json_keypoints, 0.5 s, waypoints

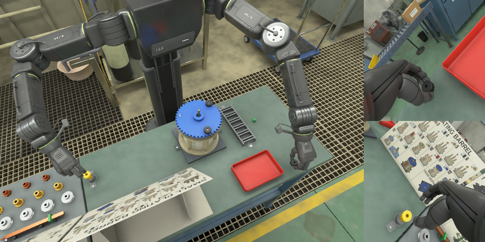R 396 -518 125, 1 0 -100, 96 29 1, 37, tips 13 14 104, 20 63 105, 5 64 105, -8 34 55, -18 32 50. L 714 218 35, 0 0 -100, -98 22 0, 20, tips 13 -22 104, 20 -56 106, 6 -54 105, -8 -35 48, -18 -34 43. Base. Camera 837 -281 824, -53 21 -82, 44 90 -6
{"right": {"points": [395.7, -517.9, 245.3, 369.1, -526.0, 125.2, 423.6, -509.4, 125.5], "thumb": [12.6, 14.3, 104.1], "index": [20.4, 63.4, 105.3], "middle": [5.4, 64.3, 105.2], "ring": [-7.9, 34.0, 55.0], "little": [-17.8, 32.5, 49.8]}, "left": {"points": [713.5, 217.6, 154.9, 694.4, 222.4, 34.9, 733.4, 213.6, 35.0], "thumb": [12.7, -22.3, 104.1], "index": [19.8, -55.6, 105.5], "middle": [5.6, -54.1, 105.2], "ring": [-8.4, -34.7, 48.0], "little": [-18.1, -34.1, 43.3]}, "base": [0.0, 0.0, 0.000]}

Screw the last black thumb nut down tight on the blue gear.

{"right": {"points": [395.4, -518.0, 245.4, 368.8, -526.1, 125.2, 423.5, -509.5, 125.6], "thumb": [12.8, 14.3, 104.1], "middle": [5.4, 64.1, 105.1], "ring": [-7.8, 34.0, 54.3], "little": [-17.6, 32.5, 49.9]}, "left": {"points": [599.6, 101.5, 273.6, 587.2, 104.9, 153.6, 611.8, 99.4, 153.6], "thumb": [13.7, -32.5, 101.5], "index": [18.9, -49.6, 104.1], "middle": [5.4, -49.2, 103.3], "ring": [-8.5, -34.8, 47.8], "little": [-17.8, -34.2, 43.3]}}
